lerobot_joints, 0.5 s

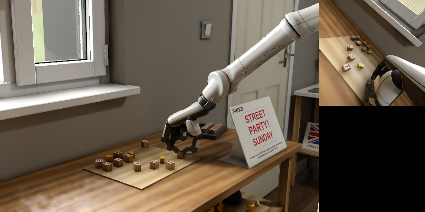R joints 4 13 118 15 15 -29, 644 -9 774, 0 -1 -100, 100 5 -1, 4, tips 24 48 155, 25 83 157, 9 64 89, -14 61 80, -31 60 72. Torso joints 349. Base. Camera 179 1162 1218, 42 -88 -21, -90 -43 1
{"j1.pos": 4.5, "j2.pos": 13.0, "j3.pos": 118.0, "j4.pos": 15.1, "j5.pos": 15.2, "j6.pos": -28.6, "grip.pos": 3, "thumb_x.pos": 24.3, "thumb_y.pos": 48.2, "thumb_z.pos": 154.6, "index_x.pos": 25.4, "index_y.pos": 83.1, "index_z.pos": 156.8, "middle_x.pos": 9.3, "middle_y.pos": 63.7, "middle_z.pos": 88.6, "ring_x.pos": -14.1, "ring_y.pos": 61.0, "ring_z.pos": 79.6, "little_x.pos": -31.3, "little_y.pos": 59.6, "little_z.pos": 72.4, "t1.pos": 349.4, "forward.pos": 0.0, "left.pos": 0.0, "turn_left.pos": 0.0}

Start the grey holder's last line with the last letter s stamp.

{"j1.pos": 4.5, "j2.pos": 13.0, "j3.pos": 117.9, "j4.pos": 15.1, "j5.pos": 15.2, "j6.pos": -28.7, "grip.pos": 6, "thumb_x.pos": 24.4, "thumb_y.pos": 45.9, "thumb_z.pos": 154.5, "index_x.pos": 25.8, "index_y.pos": 86.9, "index_z.pos": 156.7, "middle_x.pos": 9.3, "middle_y.pos": 62.7, "middle_z.pos": 94.1, "ring_x.pos": -14.1, "ring_y.pos": 58.5, "ring_z.pos": 83.1, "little_x.pos": -30.8, "little_y.pos": 57.6, "little_z.pos": 75.4, "t1.pos": 349.4, "forward.pos": 0.0, "left.pos": -0.1, "turn_left.pos": 0.0}
